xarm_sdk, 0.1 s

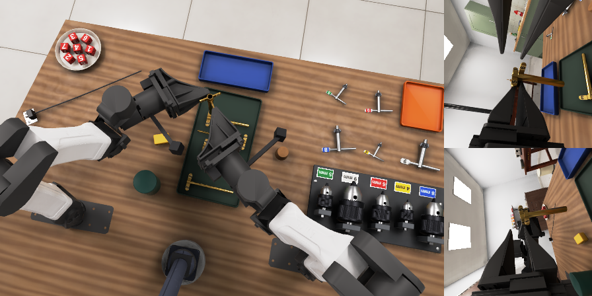R 324 -21 182, 67 74 0, -4 3 -100, 24. L 372 17 159, 65 -75 -4, -9 -2 -100, 8. Camera 92 -78 943, 21 4 -98, 19 -98 0
right.set_servo_cartesian([324.3, -20.5, 182.1, -90.3, 2.5, -42.3])
right.set_gripper_position(269)
left.set_servo_cartesian([371.8, 17.1, 158.6, -92.3, -4.5, -138.9])
left.set_gripper_position(88)

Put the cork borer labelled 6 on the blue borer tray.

right.set_servo_cartesian([332.2, -52.5, 187.1, -89.6, 2.6, -46.4])
right.set_gripper_position(264)
left.set_servo_cartesian([371.7, 17.0, 158.4, -92.3, -4.5, -138.9])
left.set_gripper_position(0)
